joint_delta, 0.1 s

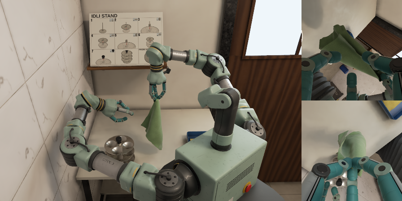R joints 121 22 -95 79 -109 128 33, 510 -112 340, -1 -1 -100, -94 35 0, 0, tips 0 -6 147, 6 3 145, -9 6 148. L joints 93 31 -81 71 -68 86 -28, 568 35 270, -14 -81 -57, 80 -43 41, 39, tips 0 27 147, 24 -14 146, -24 -14 147. Torso joints 308. Base. Camera -333 562 959, 69 -52 -51, -61 -79 -2

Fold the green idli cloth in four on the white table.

R517482492470505515475504t500514491i485492489m519488487 L500499500499500500500501t500500500i500500501m500500500 B500500500
